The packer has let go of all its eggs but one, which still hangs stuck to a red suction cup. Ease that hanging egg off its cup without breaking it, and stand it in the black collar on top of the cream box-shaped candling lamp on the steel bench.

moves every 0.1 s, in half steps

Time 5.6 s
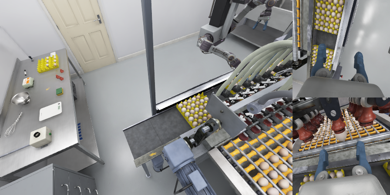C551 R688686431542519412410500457072e611652501 L733650547486593467459525588072e743618618

R524502446
R527502438
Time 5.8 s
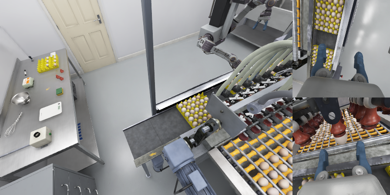C551 R690686425542520412410500457072e614652500 L733650547486593467459525588072e743618618

R527502438
R527500443499500498500
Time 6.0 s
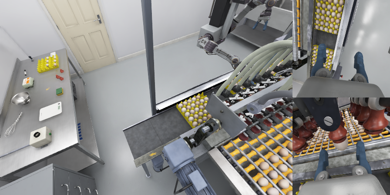C551 R692686421542520412410500457072e619653499 L733650547486593467459525588072e743618618

R523500454
R517500464
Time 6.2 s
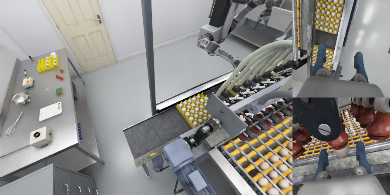C551 R695687415543519412410500457072e624655498 L733650547486593467459525588072e742618618

R511500476
R508498484
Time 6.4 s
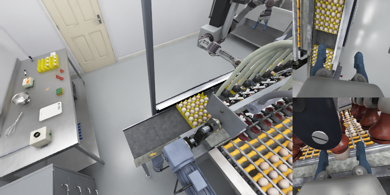C551 R696686413543519412410500457072e626656498 L733650547486593467459525588072e743618618

hold
hold
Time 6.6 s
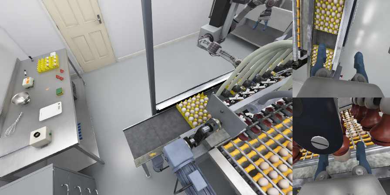C551 R696686413543519411410500457072e627656498 L733650547486593467459525588072e743618618

hold
R500502500500500500464
R503502500
